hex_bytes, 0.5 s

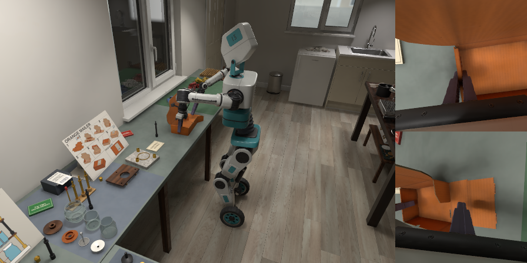R -35 1016 2023, -36 83 -42, 45 55 70, 0. L -132 1027 1752, -14 99 4, 31 1 95, 9. Base. Camera 1064, 1 51 86, 100 -1 0

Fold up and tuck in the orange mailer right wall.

3A19EF65A8757638A3FF6800800800800800800F7F800800800
